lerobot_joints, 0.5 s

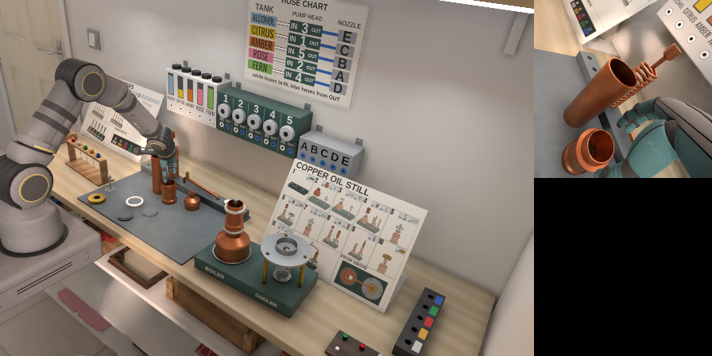R joints -4 36 -2 104 69 18 -90, 553 77 880, -1 0 -100, 88 48 -1, 58, tips 13 4 105, 20 75 105, 5 75 105. Torso joints 572. Base. Camera -276 -867 1590, 73 48 -49, 59 -81 9
{"j1.pos": -3.6, "j2.pos": 36.2, "j3.pos": -1.8, "j4.pos": 103.6, "j5.pos": 69.2, "j6.pos": 17.7, "j7.pos": -89.5, "grip.pos": 72, "thumb_x.pos": 12.7, "thumb_y.pos": 4.2, "thumb_z.pos": 104.5, "index_x.pos": 19.7, "index_y.pos": 74.7, "index_z.pos": 105.4, "middle_x.pos": 5.1, "middle_y.pos": 74.8, "middle_z.pos": 105.1, "t1.pos": 572.4, "forward.pos": 0.0, "left.pos": 0.0, "turn_left.pos": 0.0}

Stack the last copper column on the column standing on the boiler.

{"j1.pos": -2.6, "j2.pos": 38.9, "j3.pos": 0.5, "j4.pos": 101.8, "j5.pos": 70.9, "j6.pos": 16.9, "j7.pos": -92.6, "grip.pos": 72, "thumb_x.pos": 12.8, "thumb_y.pos": 3.9, "thumb_z.pos": 104.5, "index_x.pos": 19.6, "index_y.pos": 74.9, "index_z.pos": 105.4, "middle_x.pos": 5.0, "middle_y.pos": 75.0, "middle_z.pos": 105.1, "t1.pos": 572.4, "forward.pos": 0.0, "left.pos": 0.0, "turn_left.pos": 0.0}
